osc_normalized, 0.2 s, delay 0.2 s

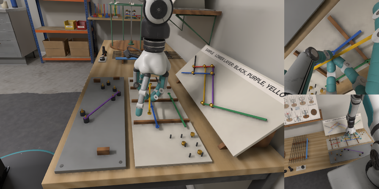R 602 -159 51, -1 0 -100, 94 -33 -1, 5, tips 0 -10 145, 100 -32 139, 7 9 146, -7 8 146, -100 -32 139. Camera 425 -589 320, 29 82 -49, 95 -31 4

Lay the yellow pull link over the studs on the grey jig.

[-0.286, 0.156, -0.011, 0.000, 0.007, -0.206, 1.00, 0.000, 0.000, 0.000, 0.000, 0.000, 0.000, 0.000, 0.000, 0.000, 0.000, 0.000, 0.000, 0.000, 0.000, 0.000]
